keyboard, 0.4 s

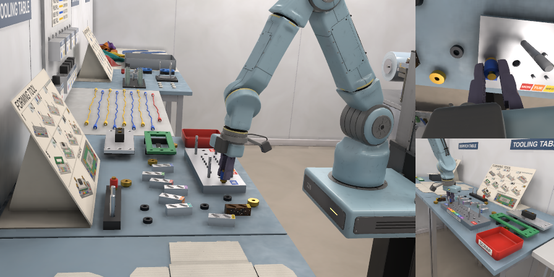R 76 430 1185, -13 99 -6, -48 -1 88, 17. Base. Camera 480, 2 27 96, 100 -7 0

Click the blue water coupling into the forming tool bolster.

> f11 x17
